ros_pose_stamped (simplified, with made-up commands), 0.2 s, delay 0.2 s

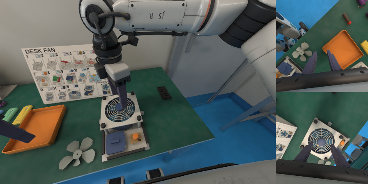R 400 21 160, 0 0 -100, -90 -43 0, 70. L 314 331 137, 0 0 -100, 50 87 0, 40. Base. Head -10 46. Camera 149 -13 443, 68 -12 -72, -17 -99 0
right_pose: {position: {x: 0.3995, y: 0.0213, z: 0.1595}, orientation: {x: -0.844, y: 0.536, z: 0.000, w: 0.001}}
right_gripper: {position: 0.0697}
left_pose: {position: {x: 0.3143, y: 0.3310, z: 0.1367}, orientation: {x: -0.257, y: -0.966, z: 0.000, w: 0.002}}
left_gripper: {position: 0.0395}
base: {forward: 0.0000, left: 0.0000, turn_left: 0.000}
head: {pan: -0.168, tilt: 0.803}

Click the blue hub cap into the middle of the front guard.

right_pose: {position: {x: 0.3839, y: -0.0407, z: 0.2385}, orientation: {x: -0.845, y: 0.535, z: 0.000, w: 0.000}}
left_pose: {position: {x: 0.3142, y: 0.3309, z: 0.1366}, orientation: {x: -0.257, y: -0.967, z: 0.000, w: 0.001}}
